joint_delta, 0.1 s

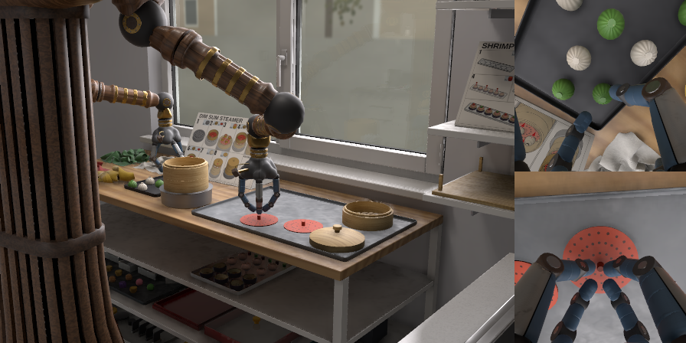R joints 77 61 -117 112 52 -79 14, 510 -340 51, 0 0 -100, 85 53 0, 23, tips 0 -23 178, 20 0 177, 0 19 177, -19 0 177. L joints 42 61 -93 71 66 -77 14, 756 277 61, -1 -4 -100, -95 30 0, 43, tips 0 31 179, 146 0 158, 0 -32 179, -146 0 157. Torso joints 491. Base. Camera -1127 -1369 670, 82 52 -25, 53 -85 0

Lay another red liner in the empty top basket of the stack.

R500500500500500500500503t500501501i503500502m500504502r496500502 L500500500500500500500501i499500501m500500500r500500501 B500500500
